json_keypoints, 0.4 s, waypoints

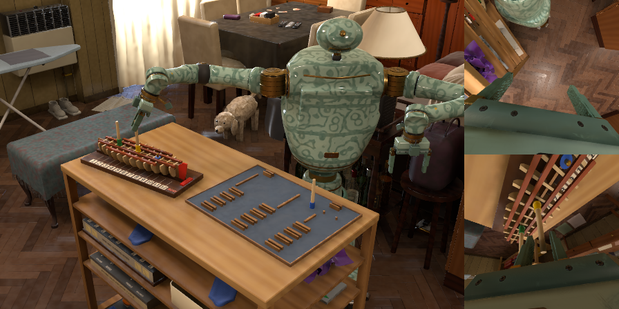R 205 -779 198, 10 -47 -88, 98 20 1, 31. L 371 234 95, 0 0 -100, 0 100 0, 110. Base. Camera 1999 -391 1016, -88 -1 -47, 0 100 -1
{"right": {"points": [192.5, -723.0, 303.3, 179.6, -783.9, 197.6, 229.5, -773.8, 197.9]}, "left": {"points": [371.3, 234.0, 215.3, 371.2, 299.1, 95.3, 371.2, 169.1, 95.2]}, "base": [0.0, 0.0, 0.000]}

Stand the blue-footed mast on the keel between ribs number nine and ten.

{"right": {"points": [205.6, -698.5, 362.1, 191.6, -757.2, 255.3, 241.5, -747.6, 255.6]}, "left": {"points": [371.3, 234.3, 215.3, 371.2, 299.3, 95.3, 371.2, 169.3, 95.3]}, "base": [0.0, 0.1, 0.000]}
